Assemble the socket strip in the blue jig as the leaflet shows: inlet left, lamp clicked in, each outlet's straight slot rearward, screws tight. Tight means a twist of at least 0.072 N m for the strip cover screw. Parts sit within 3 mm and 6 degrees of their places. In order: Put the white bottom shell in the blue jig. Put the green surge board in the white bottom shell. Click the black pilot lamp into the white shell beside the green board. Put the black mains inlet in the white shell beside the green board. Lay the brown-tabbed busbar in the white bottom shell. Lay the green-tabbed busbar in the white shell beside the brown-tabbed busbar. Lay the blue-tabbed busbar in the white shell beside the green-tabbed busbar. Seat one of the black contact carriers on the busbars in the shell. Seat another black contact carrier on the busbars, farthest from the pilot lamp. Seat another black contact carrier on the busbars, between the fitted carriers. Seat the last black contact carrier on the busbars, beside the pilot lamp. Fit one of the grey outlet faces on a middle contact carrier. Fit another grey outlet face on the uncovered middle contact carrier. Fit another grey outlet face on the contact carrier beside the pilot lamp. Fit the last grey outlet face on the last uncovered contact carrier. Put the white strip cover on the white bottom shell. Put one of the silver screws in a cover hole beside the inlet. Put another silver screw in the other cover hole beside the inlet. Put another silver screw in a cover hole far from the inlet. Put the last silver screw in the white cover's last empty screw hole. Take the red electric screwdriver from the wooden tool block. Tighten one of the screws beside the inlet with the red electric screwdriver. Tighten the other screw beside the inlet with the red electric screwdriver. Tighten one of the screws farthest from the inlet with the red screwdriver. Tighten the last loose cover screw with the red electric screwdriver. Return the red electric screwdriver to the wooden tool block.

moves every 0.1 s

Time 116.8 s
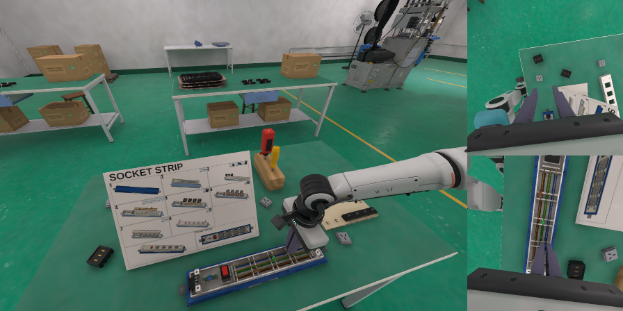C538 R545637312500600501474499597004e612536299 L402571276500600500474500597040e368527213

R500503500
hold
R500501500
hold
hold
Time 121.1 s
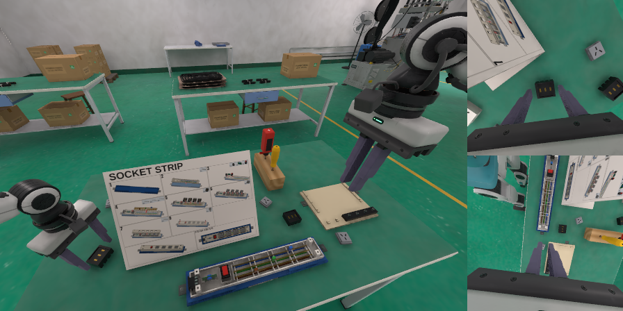C538 R567571318500600500475500597015e627523278 L398637308500600500479500402069e375542242

hold
hold
L500502500
L500505500
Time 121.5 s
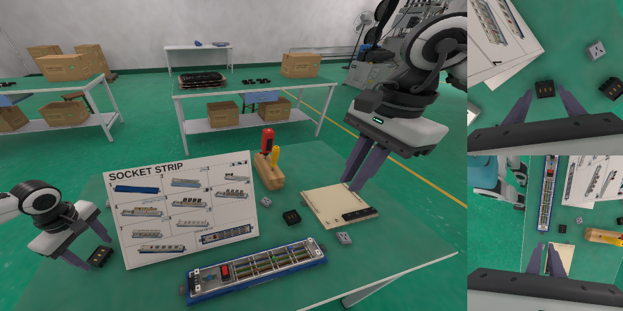C538 R567571318500600500475500597015e627523278 L398638308500600500479500402069e375542242

L500508499
L500509499
L500506500
hold
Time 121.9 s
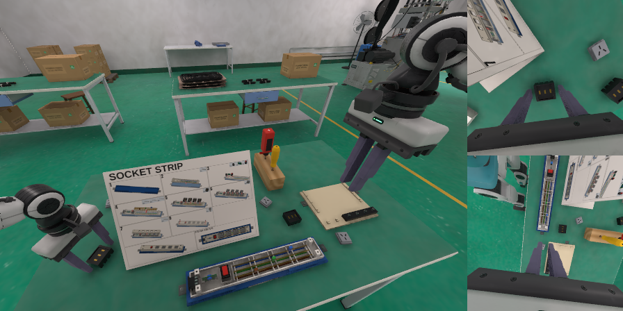C538 R567571318500600500475500597015e627523278 L398641307500600500479500402069e375543242

hold
L500500500500499500460
L500500500500499500460
L500500500500500500460
hold
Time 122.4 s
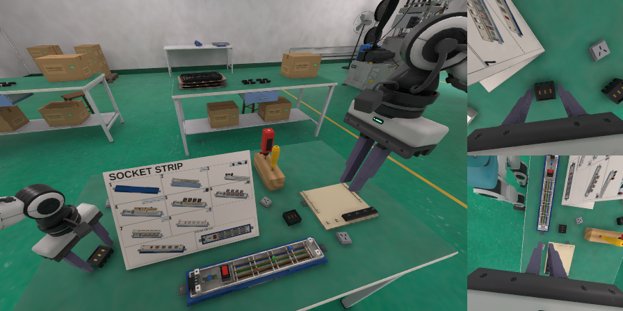C538 R567571318500600500475500597015e627523278 L398641307500600500480500402056e375543243

L500500500500500500460
L500500500500500500490
L500500500500500500490
L500500500500500500490
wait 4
L500496500
L500491500
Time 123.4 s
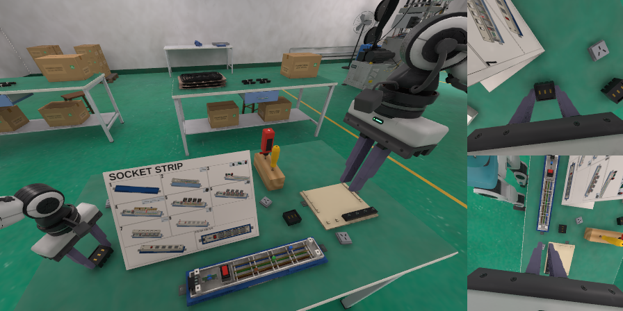C538 R567571318500600500475500597015e627523278 L398640307500600500480500402050e375543242

L500480500
L501469499500501500500e496485493
L506465495500504500500
L513467489500508500500
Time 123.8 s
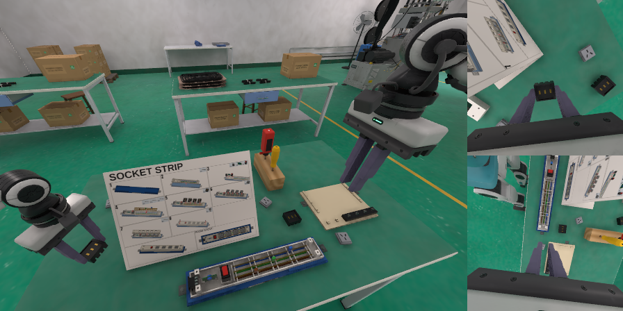C538 R567571318500600500475500597015e627523278 L399627306500600501475501403050e373538239

L523478481499516500500
L532489474499523500500
L539496471499527500500
L542499472500529499500e501498501
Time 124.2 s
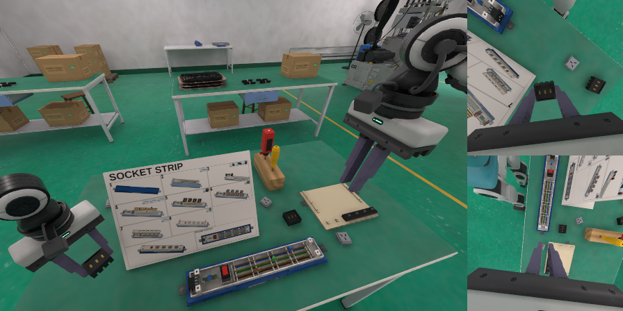C538 R567571318500600500475500597015e627523278 L414622295499600500443500418050e372536236

L544501475499530499500e502497507
L544501477499531499500e506498515
L544500481499531500500
L545500486500531500500
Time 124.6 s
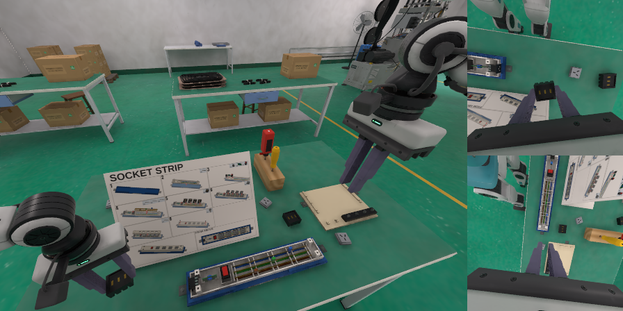C538 R567572318500600500475500597015e628524278 L434623286500600500412500453050e374536242

L545500490500531499500
L545500494499530499500
L546500497499530499500e527498538
L546500501500531499500
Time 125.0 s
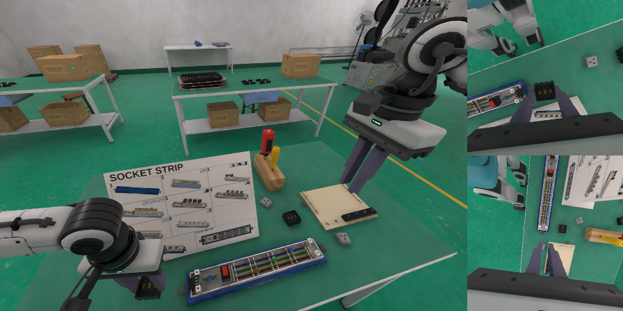C538 R567572318500600500475500597015e628524278 L454623284500600499400500498050e384536257

L545500506500531500500
L545500509500530500500
L546500513500530499500
L546499517500531499500e541500528
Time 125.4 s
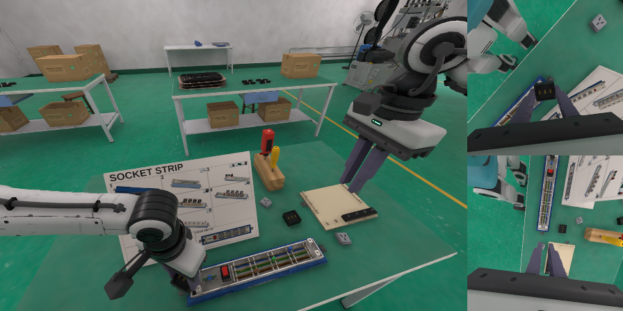C538 R567572318500600500475500597015e627524278 L474623289500600499410500544050e401537273

L546499521501531499500e543499525
L545500524501529499500
L542501526500527499500
L537501525500525499500
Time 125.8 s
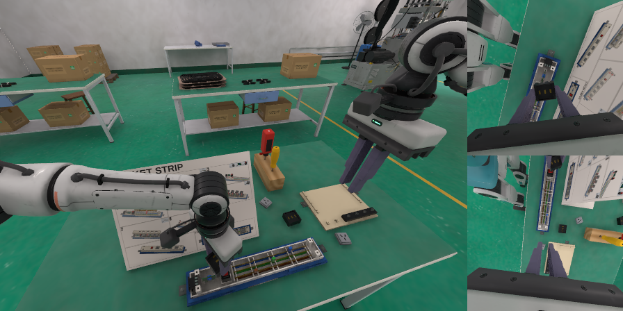C538 R567572318500600500475500597015e627524278 L493624299500600498437501578050e420538283

L527501519501518499500
L516502513502511500500
L507501507501505500500
hold
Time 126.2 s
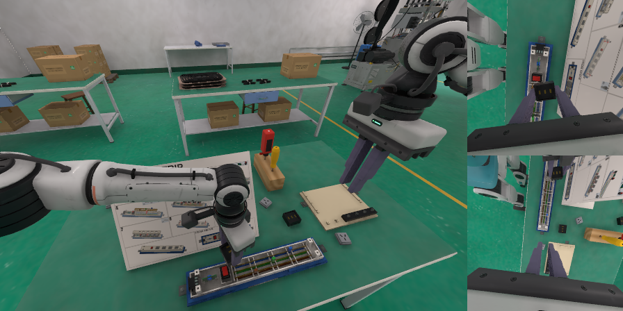C538 R567572318500600500475500597015e627524278 L499624304499600499450501586050e429540285

hold
hold
hold
B500500499
B500500490
